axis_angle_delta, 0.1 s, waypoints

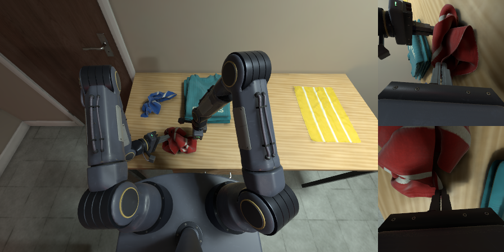R 412 -34 814, -2 10 -99, 100 -1 -2, 2. L 387 116 855, 52 -70 -49, -30 39 -87, 2. Base. Head 0 60. Camera 40 1 1591, 49 0 -87, 0 -100 0

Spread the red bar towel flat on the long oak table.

right position: -0.2 -0.1 0.0; rotation: 0.96 -0.26 -0.14 0.7; gripper: 0.0
left position: 0.0 0.1 0.1; rotation: 0.98 0.17 0.12 0.5; gripper: 0.0
base: 0.0 0.1 0.0
head: 0.8 0.0
